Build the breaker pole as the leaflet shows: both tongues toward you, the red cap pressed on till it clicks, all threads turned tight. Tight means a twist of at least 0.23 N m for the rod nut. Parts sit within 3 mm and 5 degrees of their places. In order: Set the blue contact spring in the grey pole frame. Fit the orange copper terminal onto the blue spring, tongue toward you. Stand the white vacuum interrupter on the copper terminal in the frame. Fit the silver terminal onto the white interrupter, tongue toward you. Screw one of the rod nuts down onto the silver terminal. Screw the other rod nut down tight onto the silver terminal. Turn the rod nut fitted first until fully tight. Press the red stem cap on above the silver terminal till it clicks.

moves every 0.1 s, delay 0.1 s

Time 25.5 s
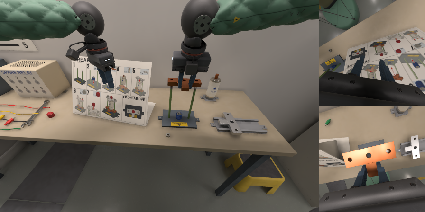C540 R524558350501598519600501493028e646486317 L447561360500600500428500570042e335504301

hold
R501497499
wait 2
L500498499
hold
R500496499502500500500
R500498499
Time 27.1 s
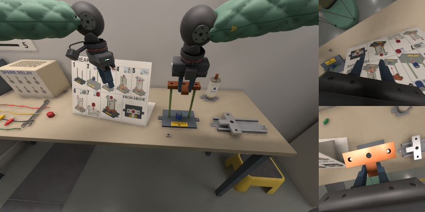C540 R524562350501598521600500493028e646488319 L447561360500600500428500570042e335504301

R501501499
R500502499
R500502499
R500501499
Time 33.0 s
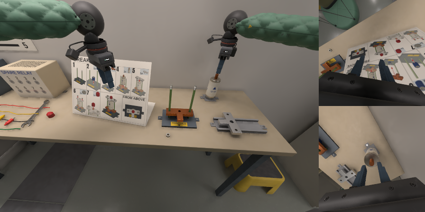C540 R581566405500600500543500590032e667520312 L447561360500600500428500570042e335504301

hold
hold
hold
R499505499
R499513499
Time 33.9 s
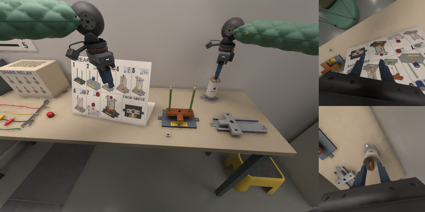C540 R581574405500600500542500591032e667523313 L447561360500600500428500570042e335504301

R499503498
hold
hold
R499498499501500500468
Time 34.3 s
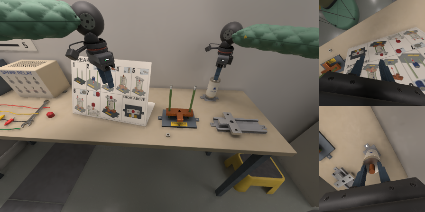C540 R580576405500600500542500591032e668524313 L447561360500600500428500570042e335504301

hold
hold
hold
R499496499
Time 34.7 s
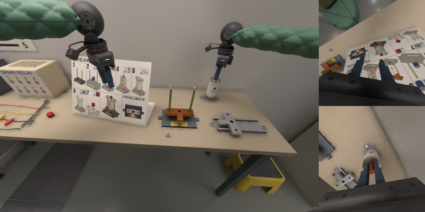C540 R580576405500600500542500591015e668524312 L447561360500600500428500570042e335504301

R499490499
R499482499
R499477499e494491505
R499475498e494491505
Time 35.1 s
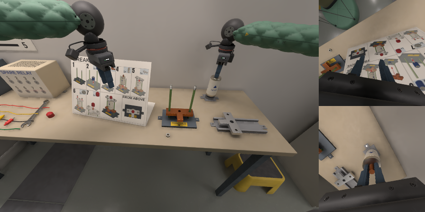C540 R580571405500600500542500591015e667522312 L447561360500600500428500570042e335504300

R499482498e494494506
Re495498506
hold
hold
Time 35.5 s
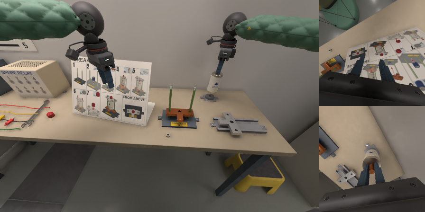C540 R580568405500600500542500591015e667521312 L447561360500600500428500570042e335504301

R494489496
R486483490
R474482481
R463486473e487489512
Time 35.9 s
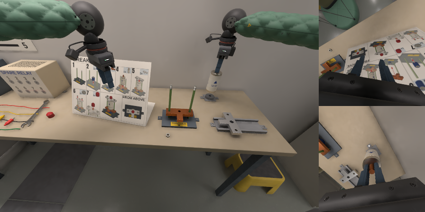C540 R575564401500600501542500591015e666519313 L447561360500600500428500570042e335504300

R455490468e485488514
R454494466e484488515
R453495464e482488517
R453495464e481488518
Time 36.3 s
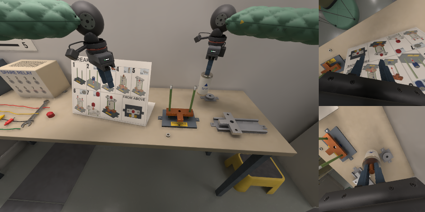C540 R555562387500600501542500591015e661513317 L447561360500600500428500570042e335504301

R450493465e476486522
R450492469e473484523
R452494466e471484522
R457497464500501500500e472486520
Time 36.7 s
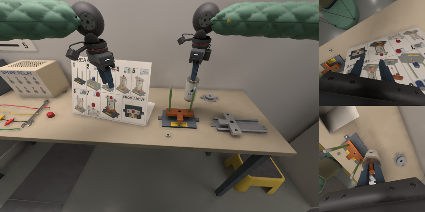C540 R535561373500600500542500591015e652506325 L447561360500600500428500570042e335504301

R469498466e480490514
R483500473500500500500e487495509
R492501481e494498505
R497500488e496500504
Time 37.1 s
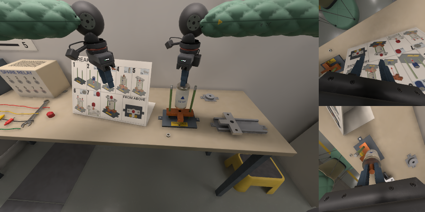C540 R525562361500600500543500590015e647503328 L447561360500600500428500570042e335504301

R499499492e498501503
Re498502503
R500497498
hold
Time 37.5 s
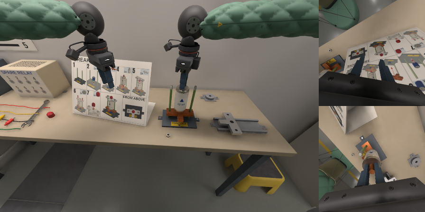C540 R525563359500600500543500590015e647503328 L447561360500600500428500570042e335504301

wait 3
R501496499
hold
R501497499
hold
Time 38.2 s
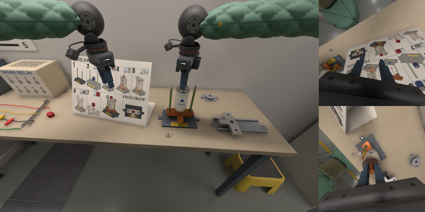C540 R525563359500600500543500590015e647503328 L447561360500600500428500570042e335504301

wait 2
R500497498
R500498497
R501500498500500501500
R501501499
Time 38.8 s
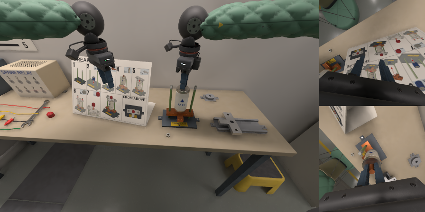C540 R525563359500600500543500590015e648504328 L447561360500600500428500570042e335504301

R500501499
R500501499
R500501499
R500500498
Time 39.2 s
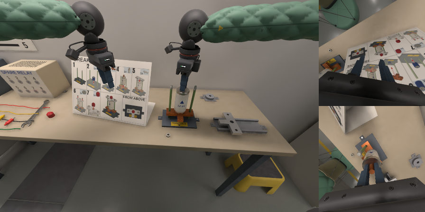C540 R525566359499600500543500590015e648505328 L447561360500600500428500570042e335504301

R500499498
R500498499
hold
hold
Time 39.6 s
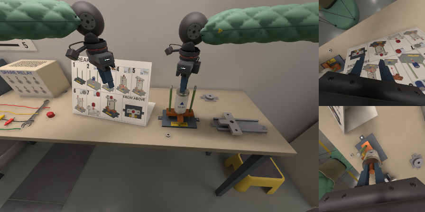C540 R525567359499600500543500590015e648505328 L447561360500600500428500570042e335504301

hold
R500499499500500500512
hold
hold
hold
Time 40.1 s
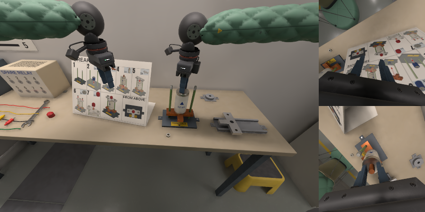C540 R525567359499600500543500590027e648505328 L447561360500600500428500570042e335504301

R500495499
R500486499
R504479498501500500512e501493495
R512477497e507494490
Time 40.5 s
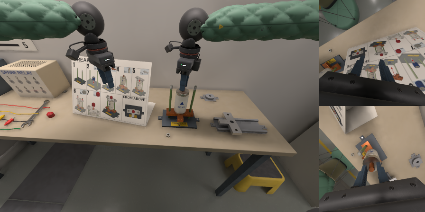C540 R526562359499600500543500591039e648503327 L447561360500600500428500570042e335504301

R525481495499498499500e516502485
R540490494499495497500e525511479
R549502493499493496500e530520476
R550513492498492496500e530524476
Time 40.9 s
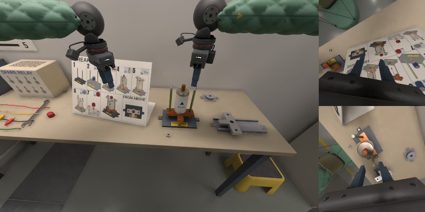C540 R541558357502600500537500593039e659507317 L447561360500600500428500570042e335504301

R549521492498492495500e529526476
R547527490498491494500e526527477
R542531489498490493500e523527480
R540535488499490493500e519527481
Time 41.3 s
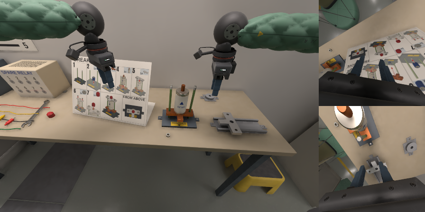C540 R561570353510599497523500597039e671518305 L447561360500600500428500570042e335504301

R534539488499491494500e517526483
R528544488499491494500e514525487
R520543490500492495500e508521493
R513539494500495497500e504515497
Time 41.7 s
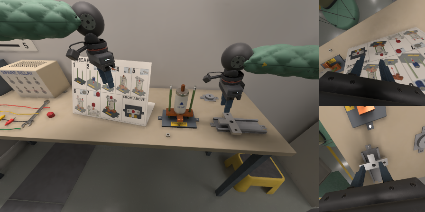C540 R574589348519598498510500599039e678529297 L447561360500600500428500570042e335504301

R508530496500497498500e502512500
R504518498
R502509499
R500502499
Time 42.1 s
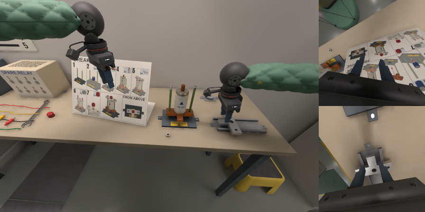C540 R577599348521598498507500600039e679533296 L447561360500600500428500570042e335504301

hold
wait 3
R499498499
R498498499
hold
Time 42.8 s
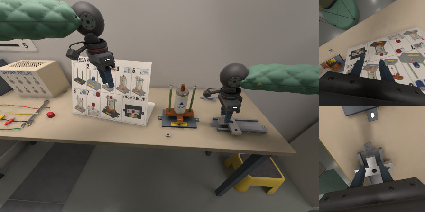C540 R577599348520598498508500600039e679533296 L447561360500600500428500570042e335504301

hold
hold
R502507499
R504516500
R504517499500499499500
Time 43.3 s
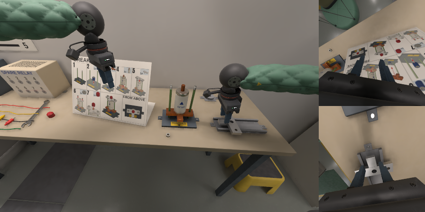C540 R577601348520598498508500600039e680535296 L447561360500600500428500570042e335504301

R502512499
R500505499500500500500
hold
R499498499
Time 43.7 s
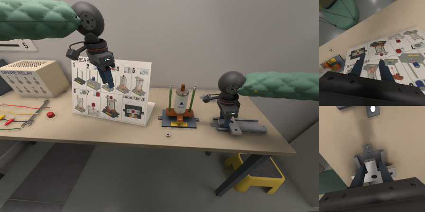C540 R578606348521598498507500600039e680536296 L447561360500600500428500570042e335504301

R499499499500500500461
hold
hold
hold
